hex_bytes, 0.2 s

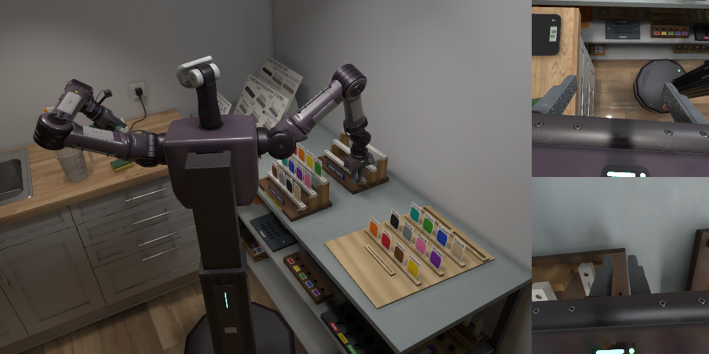R 333 1077 1518, 0 100 0, -89 0 -45, 19. L -599 802 1529, 59 77 24, 37 0 -93, 110. Base. Camera 1162, -3 57 82, 100 5 0

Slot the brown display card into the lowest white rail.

A538377FD7FD7F881AD3F800800800800800800000800800800
